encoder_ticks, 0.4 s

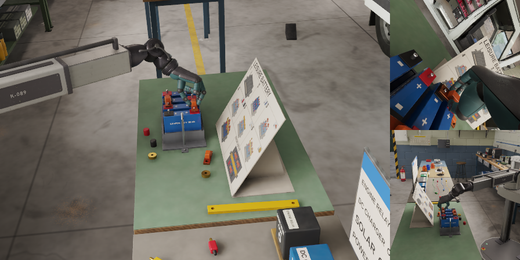R joints -6 89 187 -36 -60 32, 813 -24 138, -4 -31 -95, 93 -37 8, 17, tips 12 31 121, 23 63 123, 5 63 123, -7 28 65, -17 31 56. Torso joints 701. Base. Camera 160 -1337 949, 38 76 -54, 88 -47 -5
1985,3056,187,1634,1360,2413,17,12,31,121,23,63,123,5,63,123,-7,28,65,-17,31,56,701,0,0,2048

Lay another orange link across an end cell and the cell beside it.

2002,3072,184,1732,1371,2403,24,15,28,122,24,67,123,6,67,123,-9,31,74,-17,31,65,701,0,0,2048
